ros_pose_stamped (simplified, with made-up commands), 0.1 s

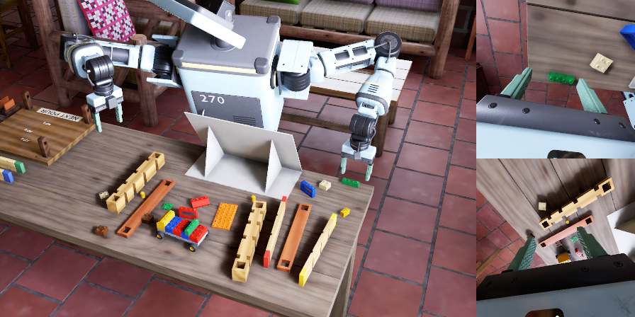R 383 -336 310, 1 -2 -100, -88 47 -2, 75. L 167 502 80, 1 0 -100, -25 -97 0, 82. Base. Camera 1734 507 1244, -78 -22 -58, -26 97 -2
right_pose: {position: {x: 0.3835, y: -0.3360, z: 0.3100}, orientation: {x: 0.517, y: -0.856, z: 0.013, w: 0.002}}
right_gripper: {position: 0.0745}
left_pose: {position: {x: 0.1668, y: 0.5024, z: 0.0804}, orientation: {x: -0.992, y: 0.125, z: -0.004, w: 0.000}}
left_gripper: {position: 0.0816}
base: {forward: 0.0000, left: 0.0000, turn_left: 0.000}

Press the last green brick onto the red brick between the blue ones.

right_pose: {position: {x: 0.3853, y: -0.3355, z: 0.3093}, orientation: {x: 0.517, y: -0.856, z: 0.013, w: 0.003}}
left_pose: {position: {x: 0.1685, y: 0.5029, z: 0.0798}, orientation: {x: -0.992, y: 0.125, z: -0.004, w: 0.000}}
base: {forward: -0.0071, left: -0.0109, turn_left: 0.049}
